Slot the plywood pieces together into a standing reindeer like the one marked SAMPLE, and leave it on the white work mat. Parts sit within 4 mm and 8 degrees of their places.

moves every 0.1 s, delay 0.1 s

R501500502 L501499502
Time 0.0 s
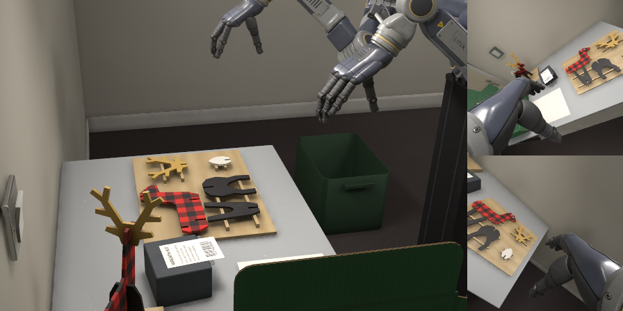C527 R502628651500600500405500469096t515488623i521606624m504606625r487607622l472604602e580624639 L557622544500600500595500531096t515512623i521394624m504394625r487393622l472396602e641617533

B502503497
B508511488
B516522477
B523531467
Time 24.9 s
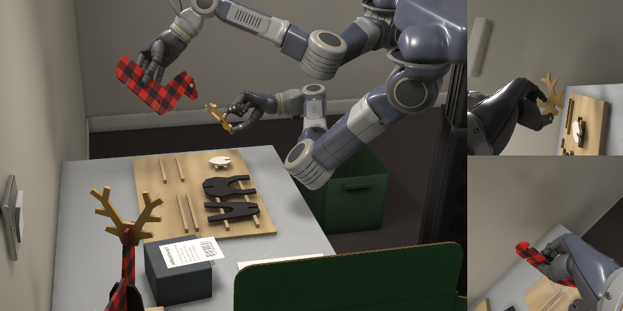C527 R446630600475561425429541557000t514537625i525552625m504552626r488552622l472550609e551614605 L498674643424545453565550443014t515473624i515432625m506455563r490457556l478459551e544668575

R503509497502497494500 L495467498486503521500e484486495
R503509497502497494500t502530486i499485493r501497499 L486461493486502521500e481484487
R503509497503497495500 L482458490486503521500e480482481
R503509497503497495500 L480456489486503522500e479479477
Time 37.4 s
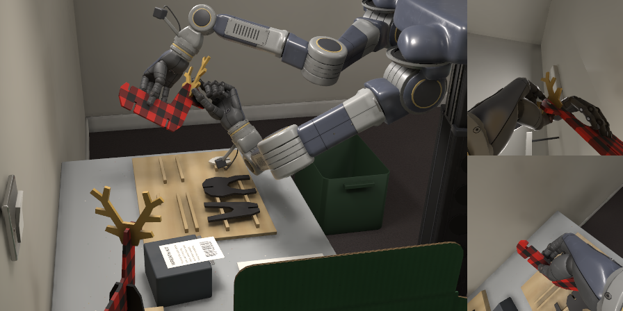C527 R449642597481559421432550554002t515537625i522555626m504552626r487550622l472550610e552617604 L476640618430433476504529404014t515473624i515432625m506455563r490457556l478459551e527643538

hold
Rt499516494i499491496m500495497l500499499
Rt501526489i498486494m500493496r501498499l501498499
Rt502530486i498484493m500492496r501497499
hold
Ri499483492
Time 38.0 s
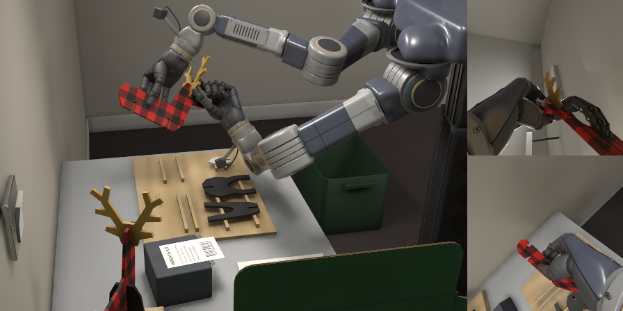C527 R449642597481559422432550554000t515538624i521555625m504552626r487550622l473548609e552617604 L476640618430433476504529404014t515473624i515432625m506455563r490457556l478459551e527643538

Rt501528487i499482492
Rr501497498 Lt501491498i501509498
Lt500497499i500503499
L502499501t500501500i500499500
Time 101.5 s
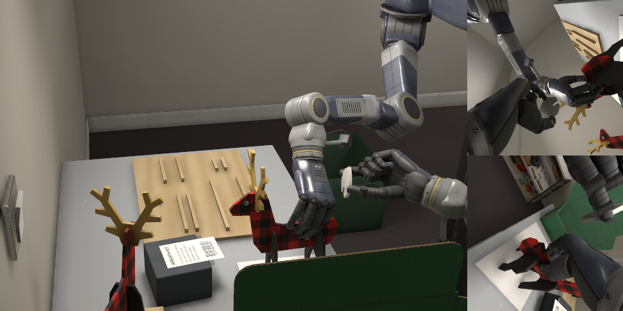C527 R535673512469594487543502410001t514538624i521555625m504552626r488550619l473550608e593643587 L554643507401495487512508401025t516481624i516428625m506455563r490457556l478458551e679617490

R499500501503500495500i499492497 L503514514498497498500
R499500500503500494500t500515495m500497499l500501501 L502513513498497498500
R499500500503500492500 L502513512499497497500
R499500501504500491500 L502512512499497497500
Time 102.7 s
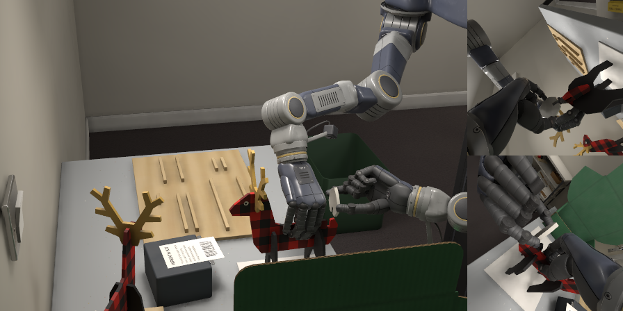C527 R535673512490599498543502410001t515538624i521555626m503552626r488550620l472551609e580631588 L550658516403501477523503403025t516481624i516428625m506455563r490457556l478458551e677630491

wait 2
L500499501
hold
L500500501
L501503501499499501500
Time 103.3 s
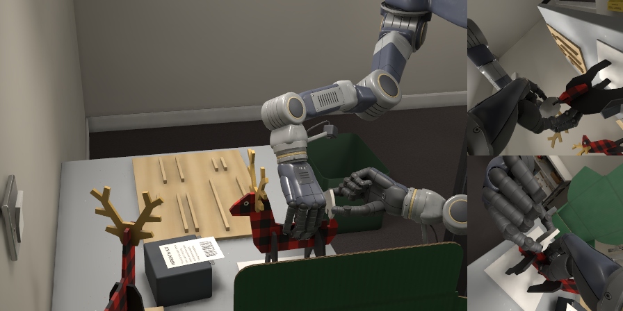C527 R535673512490599497543502410001t515538624i521555626m503552626r488550620l472551609e580631588 L549659516403501477523503403025t516481624i516428625m506455563r490457556l478458551e676630491

L501506502498498502500
L501511502
L500515501
L500512501
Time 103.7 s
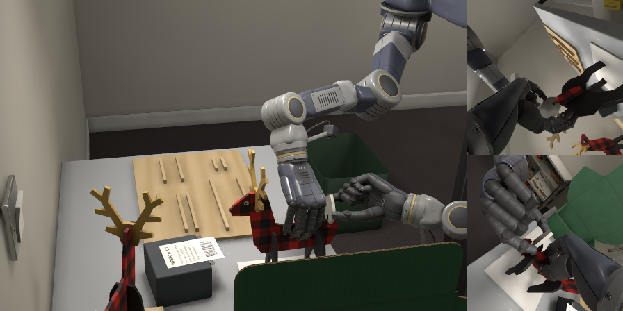C527 R535673512490599497543502410001t515538624i521555626m503552626r488550620l472551609e580631588 L549664516403499475524502403025t516481624i516428625m506455563r490457556l478458551e676635493

L500507501
L500503501
L500501500
L501501500
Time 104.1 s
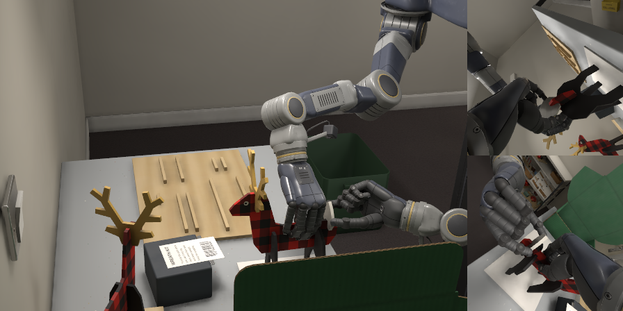C527 R535673512490599497543502410001t515538624i521555626m503552626r488550620l472551609e580631588 L549666516403499476524502403025t516481624i516428625m506455563r490457556l478458551e676637493

L502500501
L502500503
L500500504
hold
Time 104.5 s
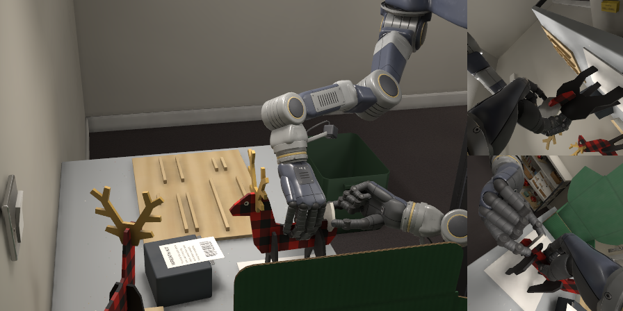C527 R535673512490599497543502410001t515538624i521555626m503552626r488550620l472551609e580631588 L549666516403499476524502403025t516481624i516428625m506455563r490457556l478458551e676637493

L498499501500500501500
hold
L501499501
hold
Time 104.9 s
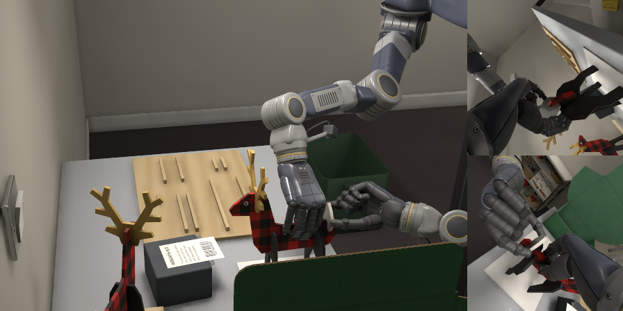C527 R535673512490599497543502410001t515538624i521555626m503552626r488550620l472551609e580631588 L548666516403499476524502403025t516481624i516428625m506455563r490457556l478458551e676638493

L501500501
hold
Rt499513495m501498499l500499500
hold
L500500501
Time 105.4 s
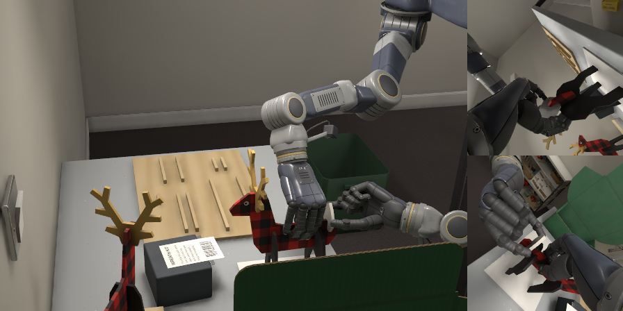C527 R535673512490599497543502410001t515538624i521555626m504553626r488550620l472550609e580631588 L549666516403499476524502403025t516481624i516428625m506455563r490457556l478458551e676638493

L500502501
L501505501
L501506501501500500500
L500504501
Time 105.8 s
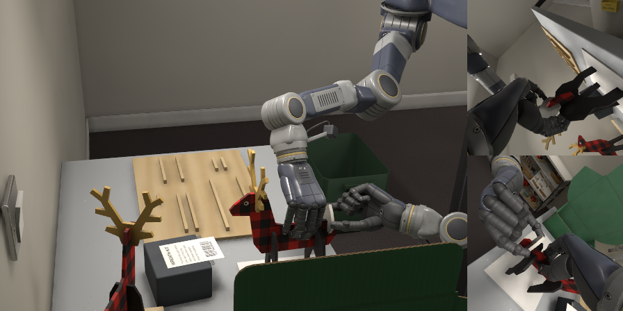C527 R535673512490599497543502410001t515538624i521555626m504553626r488550620l472550609e580631588 L549668516403499476524502403025t516481624i516428625m506455563r490457556l478458551e676639494

L500503502
hold
L501501501500500500500
hold
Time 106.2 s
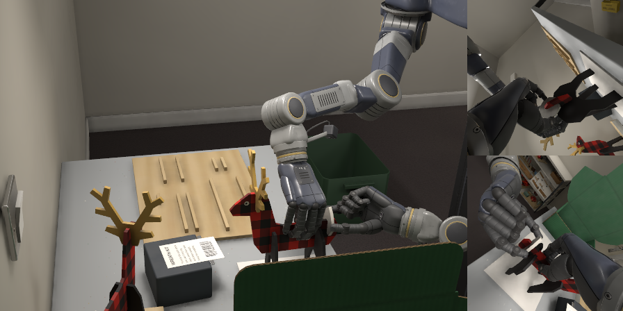C527 R535673512490599497543502410001t515538624i521555626m504553626r488550620l472550609e580631588 L549669516403499476524503403025t515481624i516428625m506455563r490457556l478458551e676640494

hold
Lt502488498i500511498
Lt501496500i500504500
Lt500501500i500499500
Lt500502500i501498500
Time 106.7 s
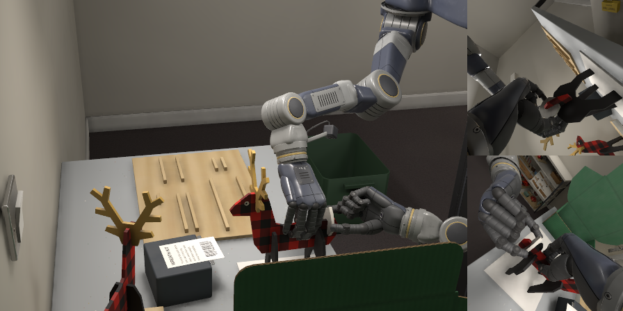C527 R535673512490599497543502410001t515538624i521555626m504553626r488550620l472550609e580631588 L549669516403499476524503403026t514482624i515427626m506455563r490457556l478458551e676640494

Lt501503500i501497500
Lt501504500i501496500
Lt500510500i500489500m500501505r500502504l501502503
Lt500508500m500502507r500501503l500501503
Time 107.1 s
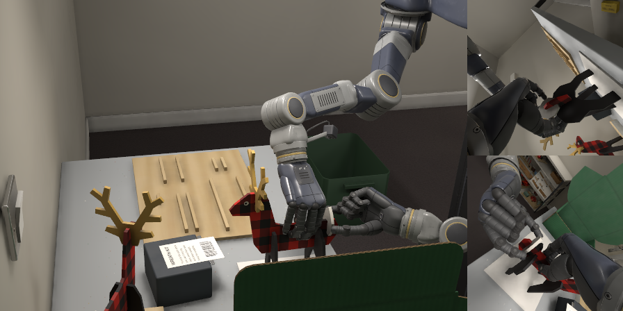C527 R535673512490599497543502410001t515538624i521555626m504553626r488550620l472550609e580631588 L549670516403499476524503403032t515486625i516423626m506455563r490457556l478458551e676640494

Lm500502507r500502506l501502505
Lm500500506l500501503
Lm500500505r500500504
Lr500500502l500500502
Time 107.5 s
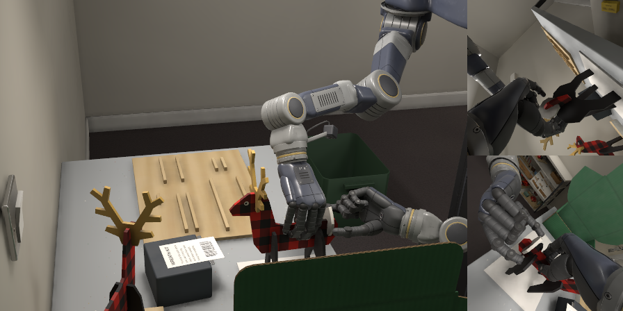C527 R535673512490599497543502410001t515538624i521555626m504553626r488550620l472550609e580631588 L549669516403499476524503403043t515493624i515414625m506457573r490459562l478461556e676640494

L502499502r500500502
L506498503r500500502
L511498504r500500502l501500502
L517498505
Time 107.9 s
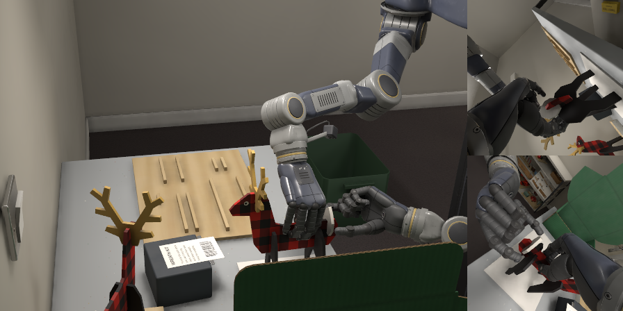C527 R535673512490599497543502410001t515538624i521555626m504553626r488550620l472550609e580631588 L551669516403499476524503403043t515493624i515414625m506457574r490459565l478461558e677640494

L522498506r500501501
L522497507
L520497507e516492504
Rt499513496i500491496r501498499l500499500 L515498505
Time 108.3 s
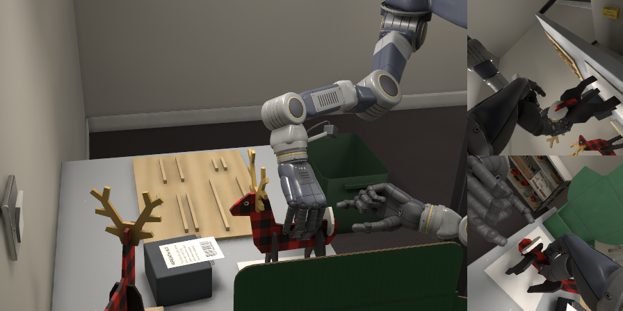C527 R535673512490599497543502410001t515538624i521555626m504553626r488550620l472550609e580631588 L561668519403499475524503403043t515493624i515414625m506457574r490460566l479461559e687637497

L510499503
L505500502
hold
hold
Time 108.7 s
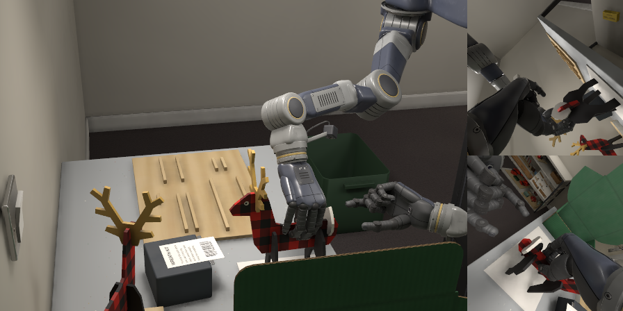C527 R535673512490599497543502410002t515537624i522555625m504553626r489549619l472549609e580631588 L563668519403499476524503403043t515493624i515414625m506457574r490460566l479461559e689636498

Rt499510497i499493498r500499499 L501499502
Rt500503499i500498499m500499500r500499500 L502498502
Rt500499500i500501500m500501500r500501500l500501500 L504498502
Rt500498500i500502500m500502500r500502500l500503500 L506497502
Rt500497500i500503500m500504500r500504500l500504500 L508496503
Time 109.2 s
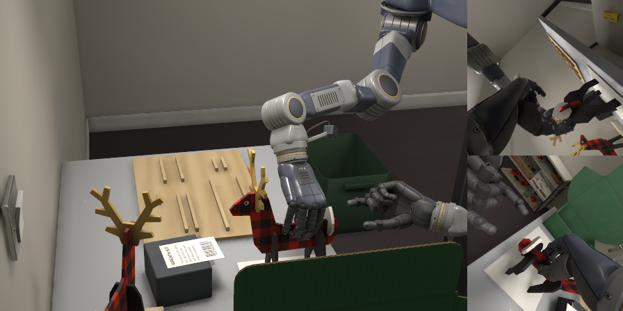C527 R535673512490599498543502410004t515536625i522556625m504553626r488550619l472549609e580631588 L564668520403499476524503403043t515493624i515414625m506457574r490460566l479461559e690636498

R500498502t500496500i500504500m500505500r500505500l499505500 L508497504
Rt500489500i500511500m500514500r500512501l500519500 L509496504
R501497502t500488500i499512500m500511499r499517502 L509496504
R501494502t500491500i499510500m500512499l500514500 L509496503
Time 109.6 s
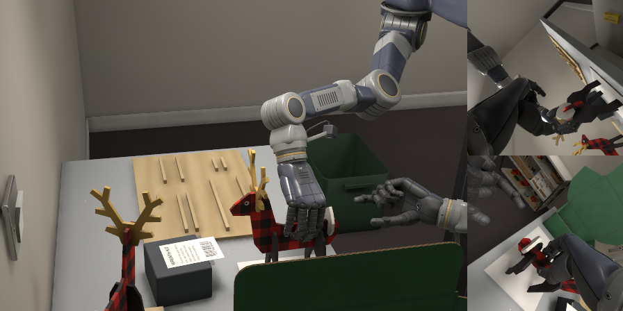C527 R535673512490600498543502410025t515526625i522567625m504565626r488562620l472566610e579631588 L569666521403499475525503403043t515493624i515414625m506457574r490460566l479461559e695634500

R501489502r499509501l501508500 L509496504
R501483502 L510496504
R501478502m500501500 L510496504
R499471505r500501500 L509496503
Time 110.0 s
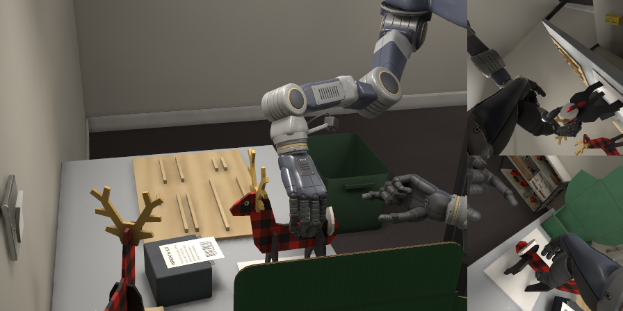C527 R535668512490600497543502410035t515522625i521571625m504572625r487571621l473573610e580629587 L572665522403499476524503403043t515493624i515414625m506457574r490460566l479461559e698632501

R497464509 L508496503
R496459514 L506497503
R495456517 L504498502
R495458518
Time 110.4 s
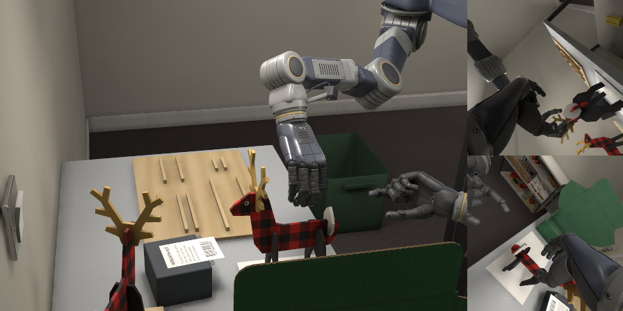C527 R533649517490599497543502410035t515522625i521571625m504572625r487572621l473574610e579622586 L575664522403499476524503403043t515493624i515414625m506457574r490460566l479461559e701630503

R495463517
R496473513501500499500
R497482509
R499491505
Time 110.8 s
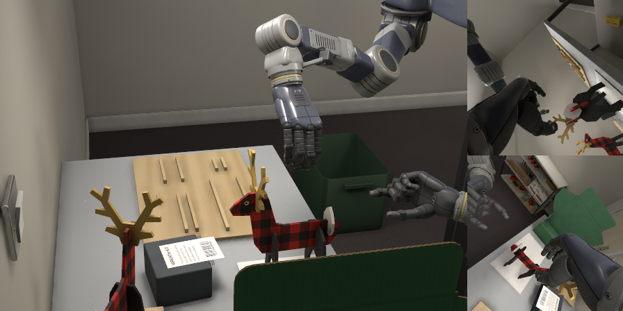C527 R531636522491600498543502410035t515522625i521571625m504572625r487572621l473574610e576615587 L575664522403499476524503403043t515493624i515414625m506457574r490460566l479461559e701630503

hold
hold
hold
R501500502
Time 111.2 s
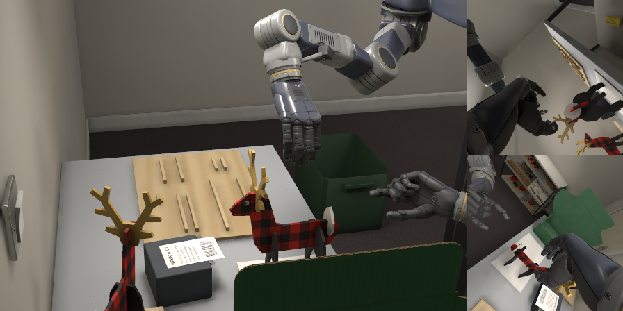C527 R531636522491600498543502410035t515522625i521571625m504572625r487572621l473574610e576615587 L575664522403499476524503403043t515493624i515414625m506457574r490460566l479461559e701630503

hold
hold
hold
hold
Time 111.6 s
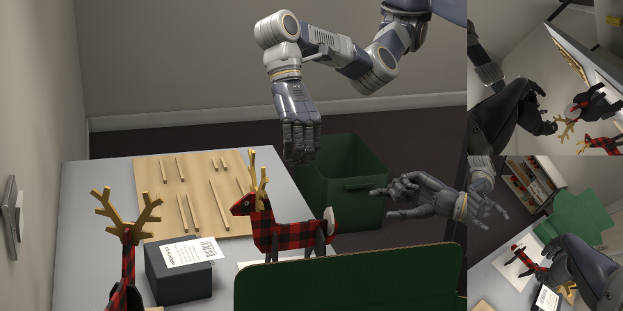C527 R531636522491600498543502410035t515522625i521571625m504572625r487572621l473574610e576615587 L575664522403499476524503403043t515493624i515414625m506457574r490460566l479461559e701630503

done
